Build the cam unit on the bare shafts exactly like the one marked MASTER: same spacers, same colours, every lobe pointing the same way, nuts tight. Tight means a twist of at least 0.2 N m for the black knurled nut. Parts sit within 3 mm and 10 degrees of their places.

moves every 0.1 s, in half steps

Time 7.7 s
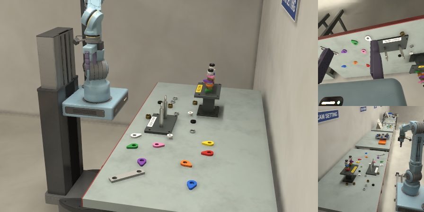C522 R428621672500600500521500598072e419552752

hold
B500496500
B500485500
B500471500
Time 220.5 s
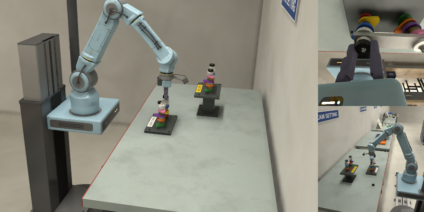C522 R511666687500600500505500400024e451562708

R498500499500506500500
hold
hold
R500500497500504500511
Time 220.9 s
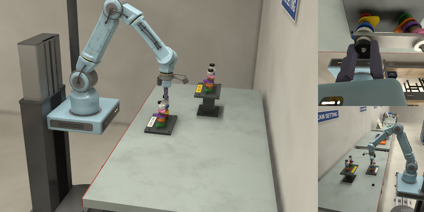C522 R511666687500600500504500400024e451562708

hold
hold
hold
R500490500
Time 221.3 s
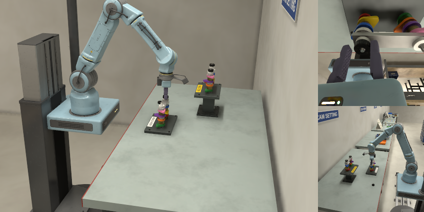C522 R511666687500600500502500400036e451562708

R501470496
R500444497500500500505
R499420504
R498402513
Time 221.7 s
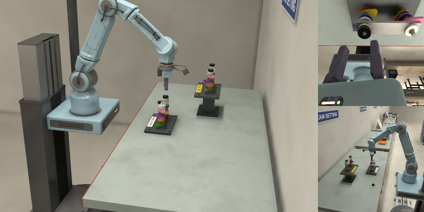C522 R511652687500600500502500400041e445559710

R497398520
R497400528
R498402533
R497404538
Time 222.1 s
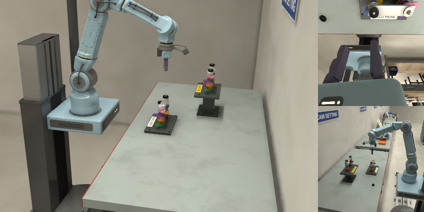C522 R510630694500600500502500400041e435556714

R497408545
R495412554500496500500
R495420564500488500500
R496444576499478502500
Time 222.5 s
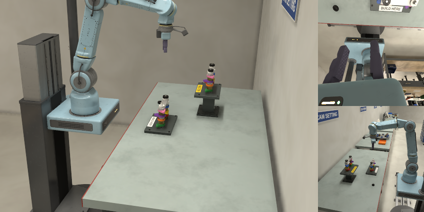C522 R509611706501600500508500400041e428554718

R498476588499468502500
R496516589500458500500
R498552580502452501500
R501574570502450501500
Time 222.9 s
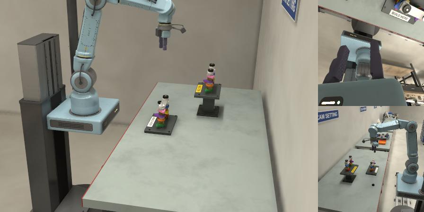C522 R509617725500600500540500408041e427553721

R502586561500448500500
R501590553500448500500
R500594547500448500500
R501596546500446500500
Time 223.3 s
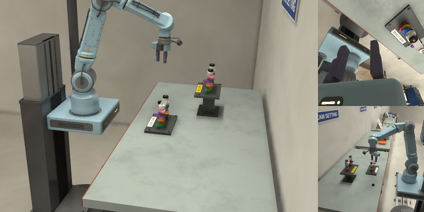C522 R509637736500600499572500431041e433555723

R501596543501446498500
R500598540501446498500e553518499
R501598536500448500500
R499598532500448500500
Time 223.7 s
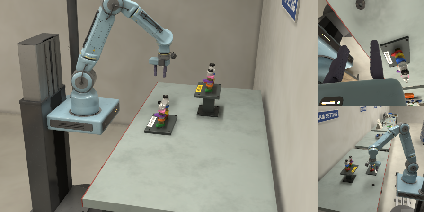C522 R509659745500600499594500466041e444559724

R498598533502450501500
R499596529502454501500
R501588523500460500500
R498572516500468500500
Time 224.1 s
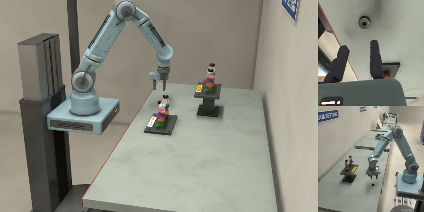C522 R509680751500600500600500499041e459566726

R499556512500476500500
R499534504500486500500
R499516502
hold
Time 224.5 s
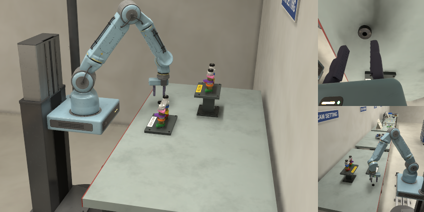C522 R508686752500600500600500508041e465570727

hold
hold
R503516500
R504534498500502500500
R504542498
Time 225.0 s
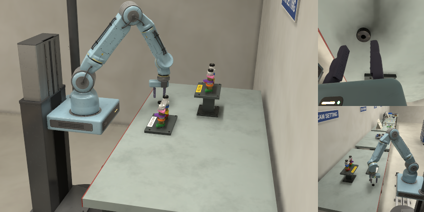C522 R509690752499600500600501507041e467572728

R501538498
R498528499
R497518500
R497510500
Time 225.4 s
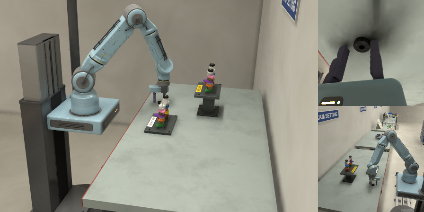C522 R509696751499600500600501507041e471575730

R497506500500500500477
R497502500
hold
R498500499
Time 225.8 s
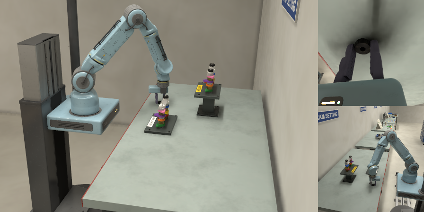C522 R508697751500600500600500507026e472575730

hold
hold
hold
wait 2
R500474500e484486488
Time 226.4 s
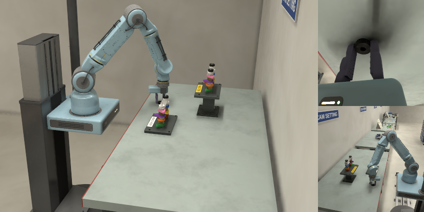C522 R508697751499600500600501507025e472575730

R500444497498496499500e465470477
R498422486501478498500e450460463
R500414473500456500500e443458453
R498416452500444500500
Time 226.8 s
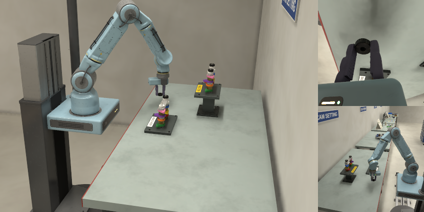C522 R508681748500600500597500524025e462567723

R497428436500442500500
R499440424500438500500
R498448419500436500500
R497456416499434502500
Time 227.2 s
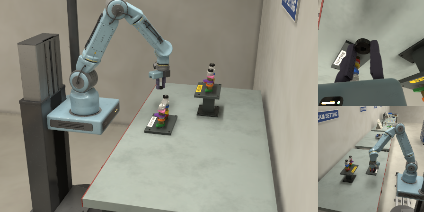C522 R508667732500600501576499565025e450561711

R496460415499434502500
R495466412500434500500
R493470408500436500500
R495474409498436499500e470496460
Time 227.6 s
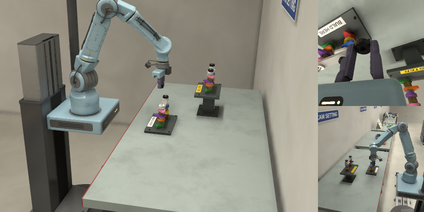C522 R506659713500600501537499593025e441559703

R494476406498434499500
R492480400500434500500
R494486401500436500500
R496492398498436499500
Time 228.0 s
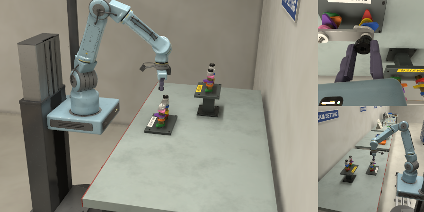C522 R505655692500600501489499599025e436559694

R494498396500438500500
R496510408500448500500
R497520423498456499500
R497524453498470499500e502518460
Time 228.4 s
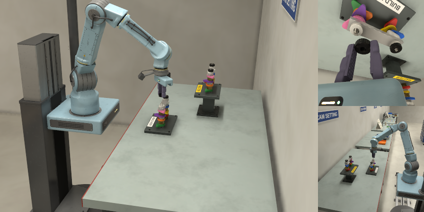C522 R504657671501600501451500587025e435563683

R498522479500482500500e503514472
R499514494e504508488
Re501502498
hold
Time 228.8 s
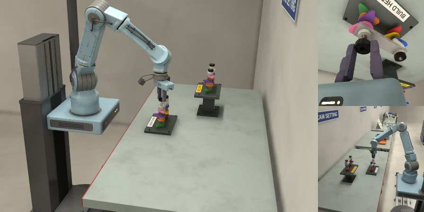C522 R504660669501600501444500583025e435565679

hold
R500506500499500502500
R500514500
R502514501
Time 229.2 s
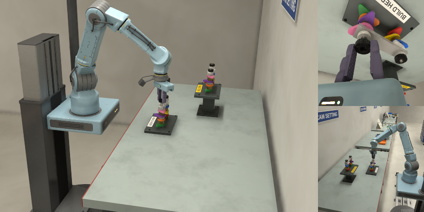C522 R504662669500600500444500583025e436565679

R500510500
R500508500
R500508500
R500508500
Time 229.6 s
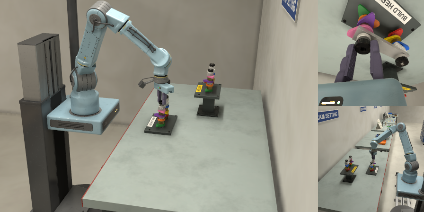C522 R504664669500600500444500583025e437566678

R500506500
hold
R500502500500500500490
hold
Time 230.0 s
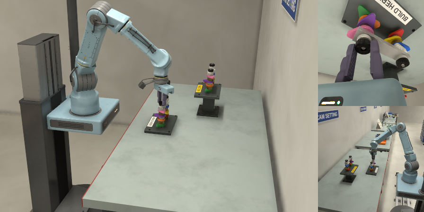C522 R504664669500600500444500583025e437566678

hold
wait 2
R503502502500528500500
R506502502500558500500
R510502503500584500500
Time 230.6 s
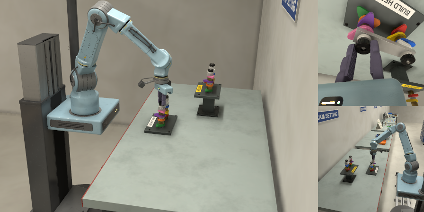C522 R504664669500600500462500593025e438566680

R512502501500604500500
R513502499500612500500
R512502497500614500500e519500519
R512502494498614499500e517500517
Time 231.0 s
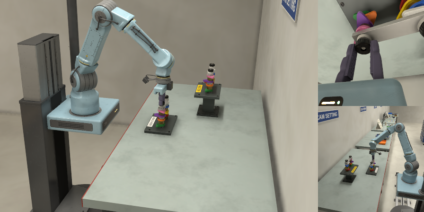C522 R507665669500600500540500592025e442565685

R510502493498614499500
R510502490500614500500
R507502488501614498500
R504502488501616498500
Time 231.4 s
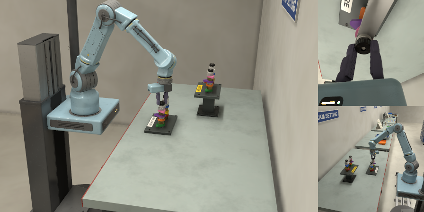C522 R508665667500600500595500531025e446565690

R502502487500618500500
R499502487500618500500
R497502488501620498500e509500514
R494502491500616497500e507498515
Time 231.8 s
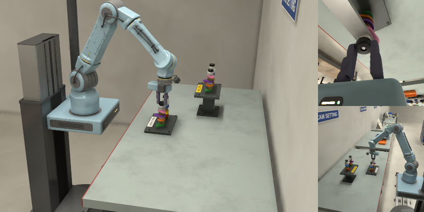C522 R508665664500600500584500445024e449565694

R493502492498614499500
R492502494500614500500
R491502496500612500500
R491502498498602499500
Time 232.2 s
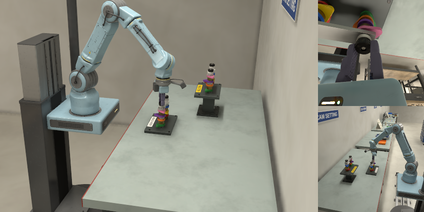C522 R506665663499600500513500401024e451564699

R493502500498584499500
R494502501498566499500
R497502500498550499500
R497502500500534500500
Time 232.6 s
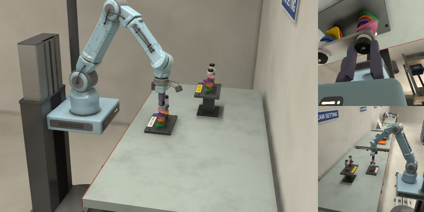C522 R504665663499600499461499408024e452564703

R500502500500516500500
hold
hold
R500500500500500500500
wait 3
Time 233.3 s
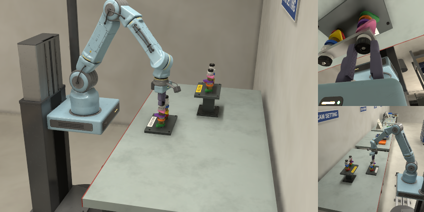C522 R504665663499600500454499411024e452564703

R500500500500500500510
hold
hold
hold
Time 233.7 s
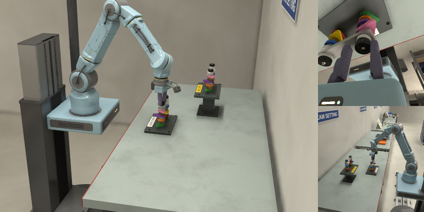C522 R504665663499600500454499411034e452564703

R503500500500484500500
R508502493500442500500
R512502491500406500500
R514500495500392500500
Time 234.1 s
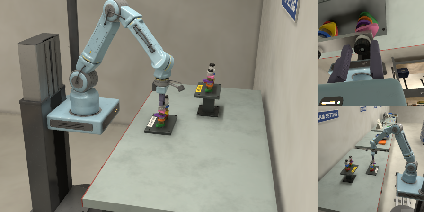C522 R505665662499600499492499400034e452564700

R514500501500390500500
R514500505500390500500
R514500508500388500500e490502473
R510500510500388500500e490502473
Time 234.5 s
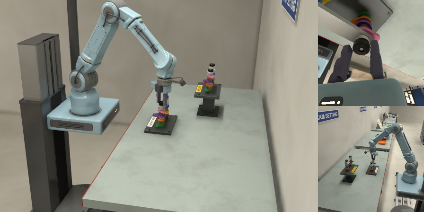C522 R508665663500600500569500428034e450565695

R507502510500390500500e491502478
R505502516499390502500e490502483
R503500517499390502500
R499500514500390500500
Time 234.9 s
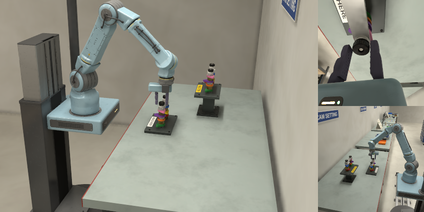C522 R510665666500600499600500502034e448565691

R497500515500388500500
R492500514500390500500
R491500513500390500500
R488500509500388500500e478500476
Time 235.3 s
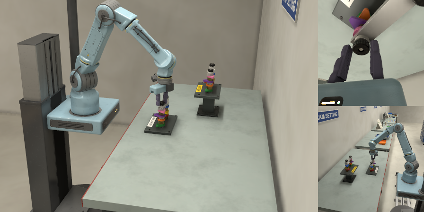C522 R508665669500600500564500577034e445565688

R485500507499390502500e477502473
R483500503499388502500
R484500501500390500500
R487500498500392500500
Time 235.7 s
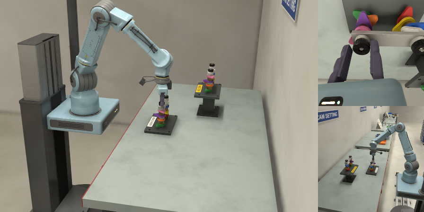C522 R505665670500600500486500599034e440565682

R486500495500392500500
R486500492500396500500
R488500489500394500500e479510465
R492500487500394500500e480514460
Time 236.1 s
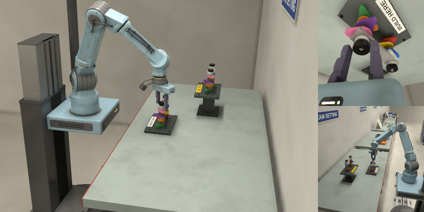C522 R502665668501600500419501559034e435566676

R495500486499394502500e482516460
R498500486499394502500e486518462
R501500486500398500484
R503500490500430500500
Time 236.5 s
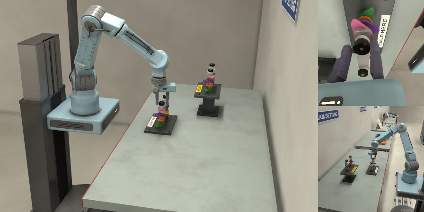C522 R502665665501600500401500483034e432570668

R505500496
R504500505502518501500
R500500507502550501500
R500500510500576500500
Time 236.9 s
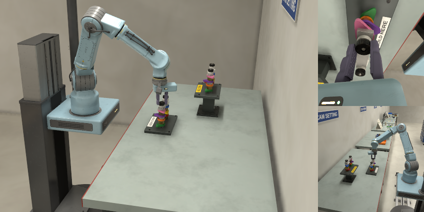C522 R502665665500600500401500488025e433570668

R501500513500596500500
R503500512500606500490
R506500512500608500500
R507500510501608498500e515490526
